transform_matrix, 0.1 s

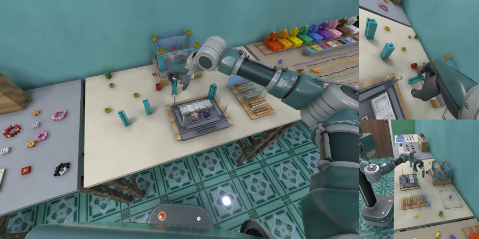R 582 38 104, 13 3 -99, 52 85 9, 27, tips 15 18 124, 15 76 126, 6 43 74, -10 40 66, -21 39 60. Base. Head 3 57. Camera 124 2 544, 54 3 -84, 6 -100 0
matrix: -0.845 0.519 0.131 0.582 0.526 0.850 0.027 0.038 -0.098 0.091 -0.991 0.104; gripper: 0.027; thumb: 0.015 0.018 0.124; index: 0.015 0.076 0.126; middle: 0.006 0.043 0.074; ring: -0.010 0.040 0.066; little: -0.021 0.039 0.060
base: 0.000 0.000 0.000
head: 0.060 0.991

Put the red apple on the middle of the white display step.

matrix: -0.908 0.388 0.161 0.594 0.397 0.917 0.033 0.055 -0.135 0.094 -0.986 0.108; thumb: 0.015 0.017 0.124; index: 0.015 0.075 0.126; little: -0.021 0.039 0.059
